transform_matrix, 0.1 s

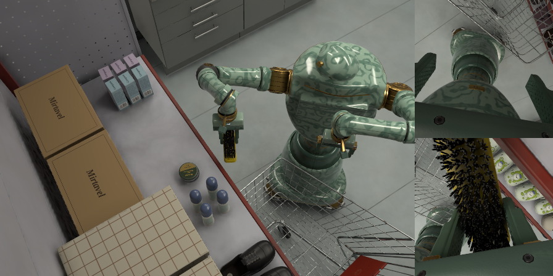R 437 -373 1235, 26 7 -96, 24 -97 0, 45. L 360 24 1151, 0 0 -100, 0 -100 0, 110. Camera 1187 -157 2608, -47 -19 -86, -24 97 -8
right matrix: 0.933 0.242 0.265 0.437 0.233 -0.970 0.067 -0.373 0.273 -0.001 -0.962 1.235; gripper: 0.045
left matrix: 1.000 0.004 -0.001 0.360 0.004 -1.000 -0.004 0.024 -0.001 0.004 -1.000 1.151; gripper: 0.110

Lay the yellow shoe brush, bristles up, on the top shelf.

right matrix: 0.949 0.148 0.278 0.439 0.143 -0.989 0.037 -0.422 0.280 0.005 -0.960 1.259; gripper: 0.035
left matrix: 1.000 0.004 0.000 0.360 0.004 -1.000 -0.004 0.024 0.000 0.004 -1.000 1.151
